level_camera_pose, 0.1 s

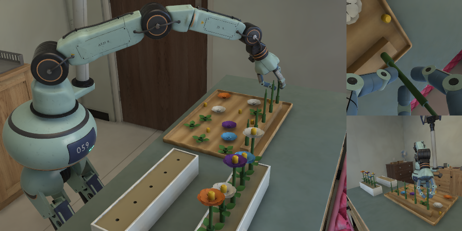R 392 584 1344, 52 85 10, 85 -51 -11, 20, tips 0 -18 146, 16 9 147, -15 9 146. Base. Camera 699, -2 46 89, 100 3 0
R598646586552585510585449489020t500500500i500500500m500500500 B500500500

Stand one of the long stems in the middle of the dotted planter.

R598648586552585511585449489020
